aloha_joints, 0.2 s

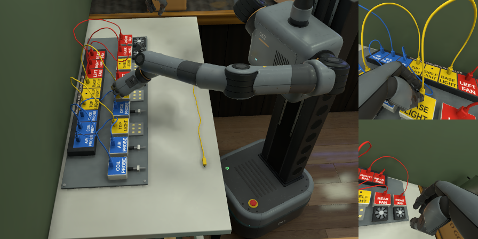R joints 122 140 -97 133 -116 99 -114, 357 -467 224, 5 -13 -99, 50 -86 14, 19, tips 17 29 124, 25 64 125, 6 65 125, -13 40 67. L joints 100 9 -92 56 -112 44 -65, 616 -272 65, 10 -62 -78, -96 -26 8, 0, tips 16 -41 122, 25 -61 127, 6 -43 120, -14 -43 56. Torso joints 562. Base. Camera 896 770 1040, -31 -60 -74, -89 46 0
[1.750, 0.151, -1.604, 0.979, -1.962, 0.761, -1.136, 0.00, 0.016, -0.041, 0.122, 0.025, -0.061, 0.127, 0.006, -0.043, 0.120, -0.014, -0.043, 0.056, 2.131, 2.452, -1.695, 2.323, -2.016, 1.722, -1.997, 0.20, 0.017, 0.029, 0.124, 0.025, 0.064, 0.125, 0.006, 0.065, 0.125, -0.013, 0.040, 0.067, 0.562, 0.000, 0.000, 0.000]

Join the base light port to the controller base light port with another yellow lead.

[1.770, 0.074, -1.630, 0.933, -2.009, 0.860, -0.973, 0.00, 0.025, -0.086, 0.091, 0.022, -0.023, 0.108, 0.006, -0.027, 0.108, -0.014, -0.043, 0.056, 2.129, 2.445, -1.701, 2.314, -2.018, 1.716, -1.996, 0.20, 0.017, 0.029, 0.124, 0.025, 0.064, 0.124, 0.006, 0.065, 0.125, -0.013, 0.040, 0.067, 0.562, 0.000, 0.000, 0.000]
